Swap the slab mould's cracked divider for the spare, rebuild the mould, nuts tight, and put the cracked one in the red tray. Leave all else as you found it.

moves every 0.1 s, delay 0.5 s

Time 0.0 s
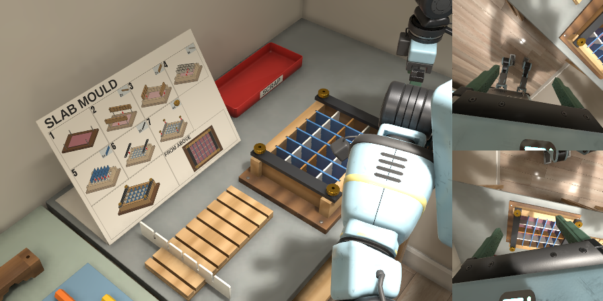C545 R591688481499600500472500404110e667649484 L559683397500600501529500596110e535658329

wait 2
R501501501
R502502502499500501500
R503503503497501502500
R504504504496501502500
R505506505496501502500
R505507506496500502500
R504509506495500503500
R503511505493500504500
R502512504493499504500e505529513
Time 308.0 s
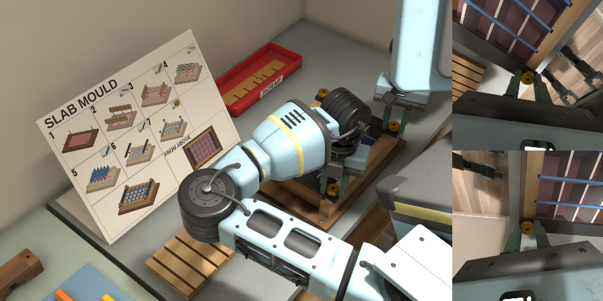C545 R591725492499600499410499544027e663677522 L550725445500600501591500459026e488679399

hold
R500500500500500500540 L500500500500501500540
R500500500500500500540 L500500500500501500540
R500500500500500500540 L500500500500501500540
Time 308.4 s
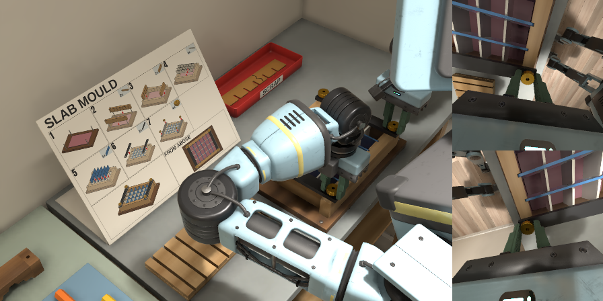C545 R591725492499600499429500570026e663677522 L550725445500600501575500433026e488680399

L500500500500500500528
hold
hold
R500499500 L500499500
R500496500 L500496500
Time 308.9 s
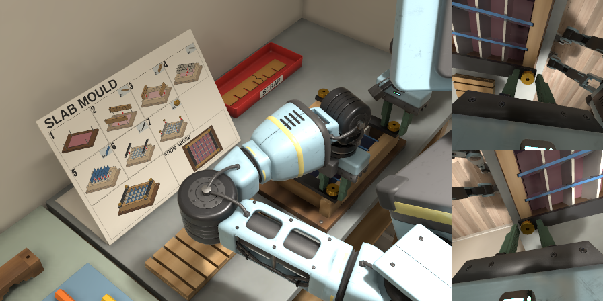C545 R591725492499600499429500570044e663677522 L550725445500600501574500433042e488680399

R500492500 L500492500
R500487500 L500487500
R500480500 L500480499
R500473500 L500474499e501483499
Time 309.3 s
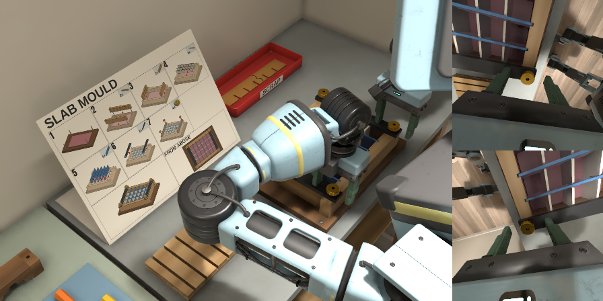C545 R591725492499600499429500570070e663677522 L550725445500600501574500433070e488680399

R502470501500496500500 L500470494500496500500e500479496
R504470503500490500500e503486497 L499468487500491500500e498478493
R506474505500487500500 L498471480499487500500e497480487
R506479505500485500500 L498476477499485500500
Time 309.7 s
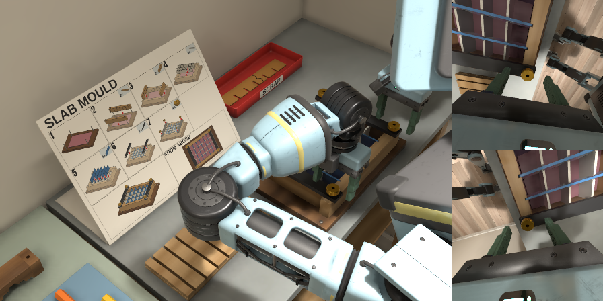C545 R591721492499600499429500570070e663675522 L550720445500600501574500433070e488678399

R507485505500485500500 L499481477500485500500
R506488505500486500500 L499483479500486500500
R505489504500488500500 L499486482499488500500
R504492503500492500500 L499490487499491500500
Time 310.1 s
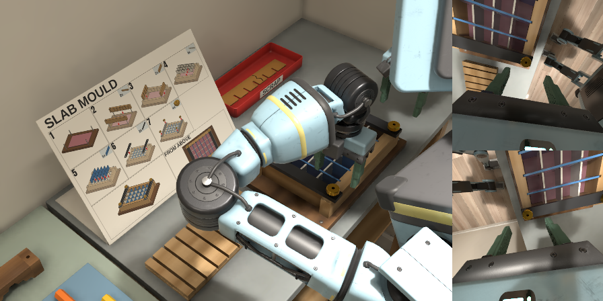C545 R592708493499600499423499563070e663670521 L550707441500600501580500440070e488670397

R502495503500495500500 L499494492500495500500
hold
R500500500
hold
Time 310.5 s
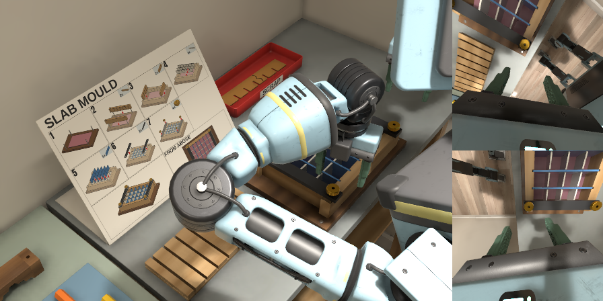C545 R595701495498600499411499545070e666667520 L549699432500600501591500458070e486663391

hold
hold
hold
hold
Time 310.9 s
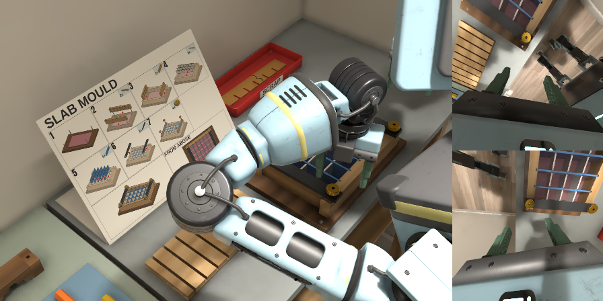C545 R596699496498600499408499539070e667667520 L549697429500600501593500464070e486661387

hold
hold
hold
hold
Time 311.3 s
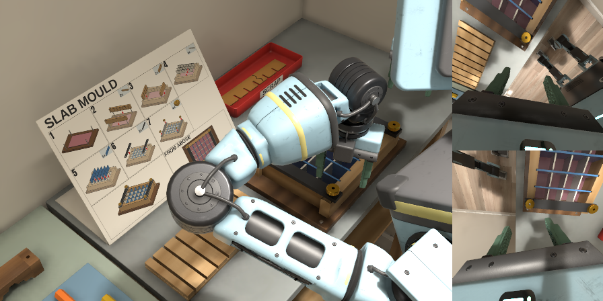C545 R596700496499600499408499539070e667667520 L549697429500600501593500464070e486661388

hold
hold
hold
hold
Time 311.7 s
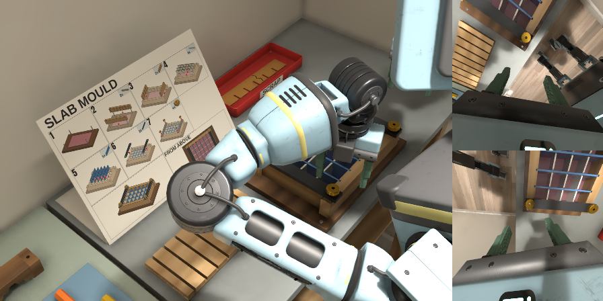C545 R596700496499600499408499539070e667667520 L549697429500600501593500464070e486661388

done
